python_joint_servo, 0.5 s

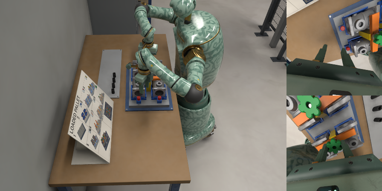R joints 123 -8 -86 92 -107 110 -9, 366 122 163, -1 0 -100, 97 -26 0, 43. L joints 135 81 -96 119 161 -140 -120, 399 394 191, 0 -1 -100, -56 -83 1, 46. Torso joints 213. Base. Camera 439 1333 1104, -3 -70 -72, -100 3 0
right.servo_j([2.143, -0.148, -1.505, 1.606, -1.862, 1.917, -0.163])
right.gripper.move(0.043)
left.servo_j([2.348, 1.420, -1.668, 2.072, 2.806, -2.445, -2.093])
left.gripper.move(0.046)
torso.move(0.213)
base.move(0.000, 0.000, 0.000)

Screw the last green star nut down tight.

right.servo_j([2.069, -0.153, -1.442, 1.622, -1.991, 2.016, 0.905])
right.gripper.move(0.033)
left.servo_j([2.345, 1.422, -1.668, 2.076, 2.801, -2.440, -2.095])
torso.move(0.214)
